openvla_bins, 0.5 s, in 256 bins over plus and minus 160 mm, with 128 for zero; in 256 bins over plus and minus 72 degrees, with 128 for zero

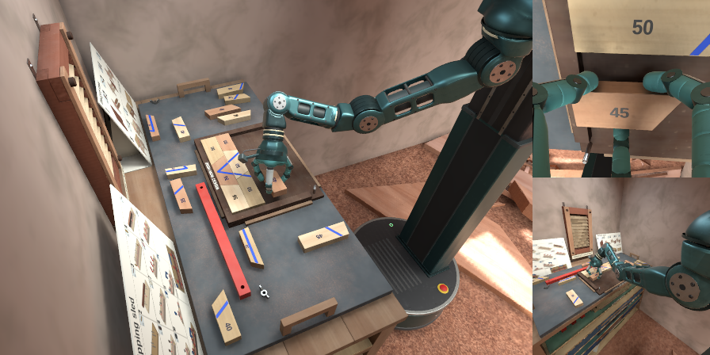R 13 14 1078, -3 75 66, 11 -66 74, 55, tips 0 -34 151, 29 17 151, -35 20 153. Base. Camera 872, 1 -69 -72

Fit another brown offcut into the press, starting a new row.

129 142 142 129 129 128 70 128 128 128 128 128 128 128 128 128 128 128 128
